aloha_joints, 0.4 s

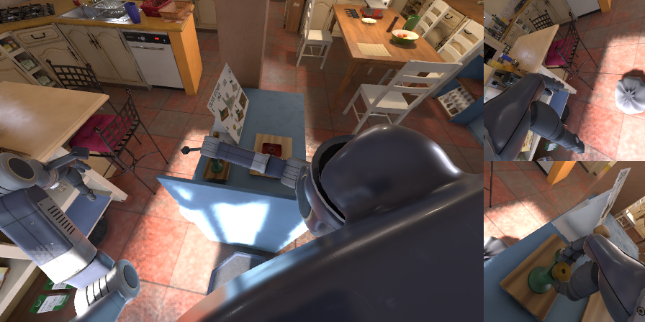R joints 40 38 -77 77 3 -71 67, 564 -216 991, 0 0 -100, 87 -48 0, 28, tips 14 25 124, 24 68 125, 6 68 125, -10 43 56, -22 42 51. L joints 0 37 -1 101 0 -101 1, 546 190 1209, 0 0 -100, -100 0 0, 96, tips 15 12 123, 21 -106 124, 4 -106 125, -13 -107 122, -28 -104 102. Torso joints 813. Base. Head -36 56. Camera 93 -42 1663, 46 -33 -83, -58 -81 0
[0.000, 0.640, -0.018, 1.770, -0.001, -1.764, 0.017, 1.00, 0.015, 0.012, 0.123, 0.021, -0.106, 0.124, 0.004, -0.106, 0.125, -0.013, -0.107, 0.122, -0.028, -0.104, 0.102, 0.706, 0.668, -1.350, 1.350, 0.059, -1.241, 1.174, 0.29, 0.014, 0.025, 0.124, 0.024, 0.068, 0.125, 0.006, 0.068, 0.125, -0.010, 0.043, 0.056, -0.022, 0.042, 0.051, 0.813, 0.000, 0.000, 0.000, -0.620, 0.971]

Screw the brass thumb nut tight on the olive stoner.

[-0.001, 0.639, -0.018, 1.773, -0.001, -1.766, 0.018, 1.00, 0.015, 0.012, 0.123, 0.021, -0.106, 0.124, 0.004, -0.106, 0.125, -0.013, -0.107, 0.122, -0.028, -0.104, 0.102, 0.509, 0.676, -1.208, 1.244, -0.023, -1.457, 1.489, 0.13, 0.017, 0.047, 0.117, 0.022, 0.057, 0.122, 0.006, 0.056, 0.120, -0.010, 0.043, 0.056, -0.021, 0.041, 0.052, 0.813, 0.000, 0.000, 0.000, -0.618, 0.970]
